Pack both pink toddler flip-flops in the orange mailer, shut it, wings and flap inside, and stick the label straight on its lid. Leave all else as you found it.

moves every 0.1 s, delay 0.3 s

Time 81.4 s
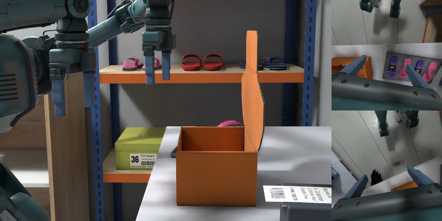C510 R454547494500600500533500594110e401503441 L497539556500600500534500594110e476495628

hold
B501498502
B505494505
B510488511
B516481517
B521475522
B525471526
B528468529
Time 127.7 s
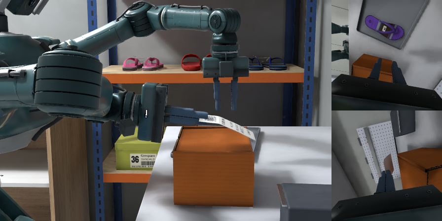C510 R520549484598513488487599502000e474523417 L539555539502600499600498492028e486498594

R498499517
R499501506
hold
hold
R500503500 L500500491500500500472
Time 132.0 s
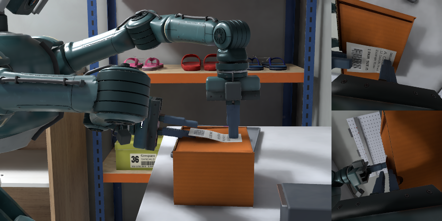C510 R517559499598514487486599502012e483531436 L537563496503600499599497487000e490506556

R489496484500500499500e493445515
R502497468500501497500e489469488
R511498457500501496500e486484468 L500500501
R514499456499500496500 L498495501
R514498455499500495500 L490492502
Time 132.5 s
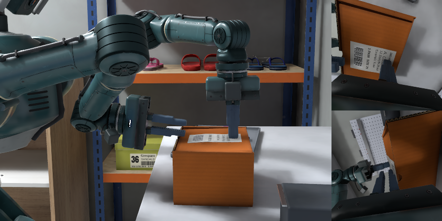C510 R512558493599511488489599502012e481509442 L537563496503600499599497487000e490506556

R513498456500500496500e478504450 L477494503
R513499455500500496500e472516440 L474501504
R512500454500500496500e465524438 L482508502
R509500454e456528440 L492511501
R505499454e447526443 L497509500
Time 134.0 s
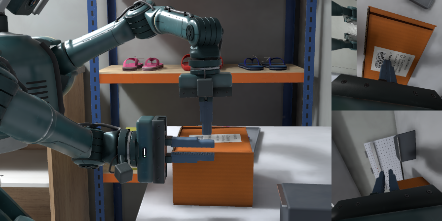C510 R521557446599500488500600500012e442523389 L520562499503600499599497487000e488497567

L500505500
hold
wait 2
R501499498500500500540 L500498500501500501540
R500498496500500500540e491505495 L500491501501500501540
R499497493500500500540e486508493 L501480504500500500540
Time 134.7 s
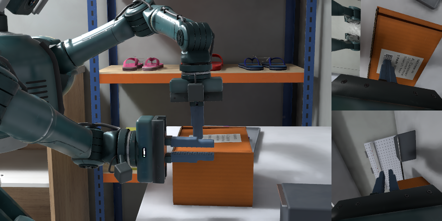C510 R521557446599500488500600500012e442523390 L518564499503600499599497487000e488497568

R498496491500500500540e483508492 L502473510499500500540
R499495490500500500535e483506493 L505473521500500500540
R499497491e484504493 L507477531500500500540
R499497492e487505496 L508480537500500500534
R499497494e489504496 L508481538
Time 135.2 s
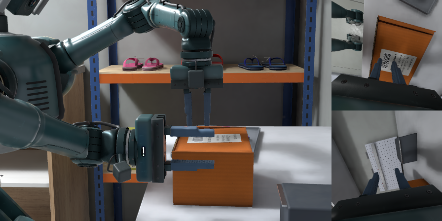C510 R521555441599500487500600500058e435526386 L520553505503600500599497487040e487494572

R500499497e494504498 L507484531
Re499502500 L505489522
L503495512
hold
hold
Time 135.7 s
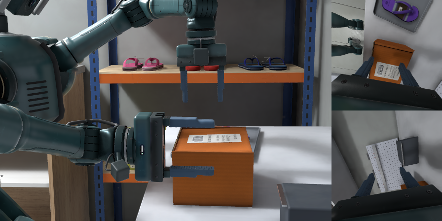C510 R521554440599500487500600500070e431528385 L523546520503600499599497487069e484491585

L500500500
hold
hold
hold
hold
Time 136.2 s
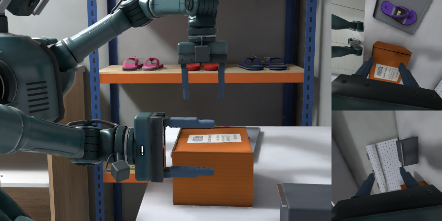C510 R521554440599500487500600500070e431528385 L523545521502600500599497487069e483491586

hold
hold
hold
hold
hold
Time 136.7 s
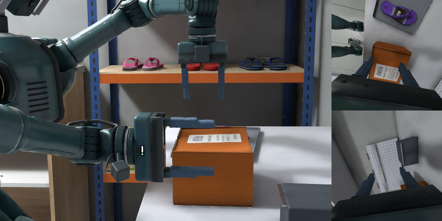C510 R521554440599500487500600500070e431528385 L523545521503600500599497487069e483491586

done
